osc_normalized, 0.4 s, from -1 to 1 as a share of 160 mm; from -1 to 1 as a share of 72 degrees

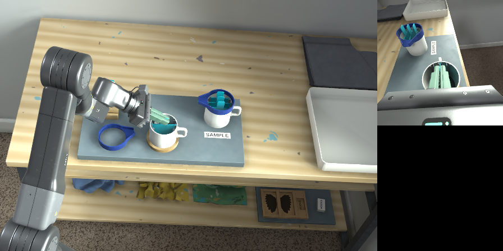R 659 -47 135, 39 -73 -56, -88 -47 -1, 1. Base. Camera -317 -524 1512, 57 23 -79, 47 -88 9

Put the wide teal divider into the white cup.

[0.002, 0.000, -0.003, 0.000, 0.000, 0.000, 0.70, 0.000, 0.000, 0.000]
